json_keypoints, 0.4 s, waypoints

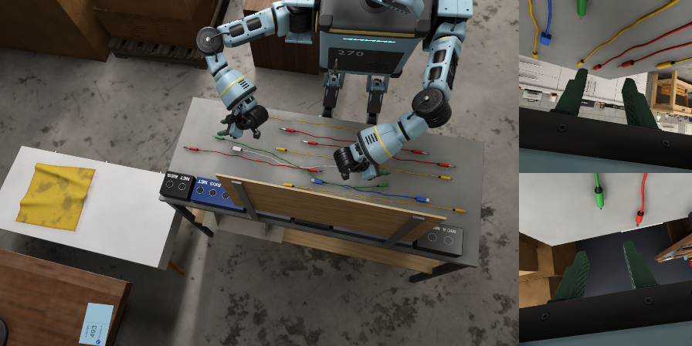R 384 -518 104, -3 -76 -65, 100 -4 0, 44. L 466 126 101, -25 72 -65, -95 -31 2, 44. Base. Camera 1032 -88 1441, -33 -17 -93, -18 98 -11
{"right": {"points": [388.6, -426.0, 181.8, 352.7, -516.2, 104.4, 416.2, -518.9, 104.2]}, "left": {"points": [495.9, 39.9, 178.9, 435.6, 116.3, 101.8, 495.9, 136.3, 100.7]}, "base": [0.0, 0.0, 0.000]}

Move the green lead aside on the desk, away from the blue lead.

{"right": {"points": [388.3, -426.8, 181.5, 352.4, -516.9, 104.1, 415.9, -519.6, 103.9]}, "left": {"points": [495.2, 38.9, 179.1, 435.1, 115.5, 102.0, 495.4, 135.4, 100.9]}, "base": [30.7, 22.0, -0.064]}
